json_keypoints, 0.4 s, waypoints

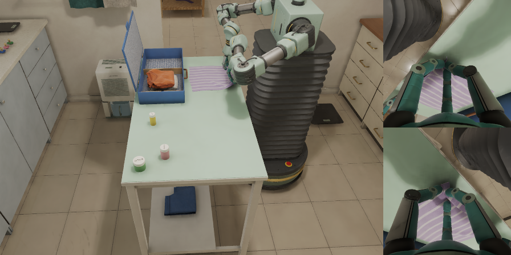R 337 -118 855, 0 0 -100, -26 97 0, 20, tips 0 -20 146, 4 2 147, -26 15 146. L 337 113 888, 0 0 -100, 26 96 0, 4, tips 0 3 146, 11 -8 146, -12 -7 143. Base. Camera 650 1597 1855, -3 -75 -66, -100 5 -1
{"right": {"points": [336.9, -118.0, 975.3, 342.1, -137.5, 855.3, 331.8, -98.5, 855.3], "thumb": [0.0, -19.7, 146.3], "index": [4.0, 2.1, 147.2], "middle": [-26.1, 15.2, 146.1]}, "left": {"points": [337.1, 112.5, 1008.4, 340.4, 124.2, 888.4, 334.1, 101.2, 888.3], "thumb": [0.0, 2.8, 145.9], "index": [10.8, -8.2, 146.1], "middle": [-11.7, -6.7, 142.7]}, "base": [0.0, 0.0, 0.000]}

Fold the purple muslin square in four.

{"right": {"points": [337.7, -118.2, 973.7, 341.9, -132.7, 853.7, 334.2, -103.8, 853.7], "thumb": [0.0, -11.7, 143.6], "index": [-6.8, -4.4, 140.2], "middle": [-15.9, 9.0, 143.1]}, "left": {"points": [337.4, 112.4, 1008.2, 340.2, 122.3, 888.3, 334.9, 103.0, 888.2], "thumb": [0.0, -3.4, 142.6], "index": [2.5, -1.8, 141.4], "middle": [-11.8, -6.3, 142.7]}}
